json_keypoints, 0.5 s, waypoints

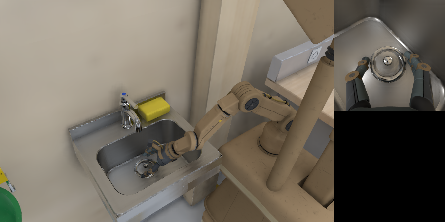R 269 449 29, 50 51 -70, 77 -63 10, 77, tips 0 -50 124, 10 37 127, -10 46 127. Camera -290 757 852, 61 -43 -66, -57 -82 2
{"arm": {"points": [208.4, 388.5, 113.4, 231.4, 479.5, 24.2, 306.5, 418.6, 34.4], "thumb": [0.0, -49.9, 124.0], "index": [9.7, 37.3, 127.0], "middle": [-9.7, 46.1, 127.0]}}

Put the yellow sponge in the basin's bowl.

{"arm": {"points": [183.7, 381.3, 188.6, 211.0, 480.5, 100.4, 294.2, 386.5, 110.3], "thumb": [0.0, -65.8, 120.9], "index": [9.7, 67.1, 120.8], "middle": [-9.7, 70.6, 119.6]}}
